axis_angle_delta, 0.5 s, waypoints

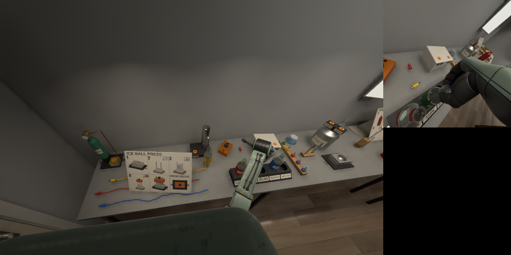R 509 485 231, 1 0 -100, 88 47 0, 24, tips 20 34 148, 28 78 150, 5 77 150, -16 72 146. Base. Head 83 46. Camera 40 80 982, 8 69 -72, 99 -12 0

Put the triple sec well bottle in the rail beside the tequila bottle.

position: -4.3 1.8 5.0; rotation: 0.03 0.20 -0.98 1.7; gripper: 5.0; thumb: -0.1 -1.3 0.0; index: 0.0 1.3 0.0; middle: 0.1 1.3 0.0; ring: 0.0 1.8 0.0
base: 0.0 0.0 0.0
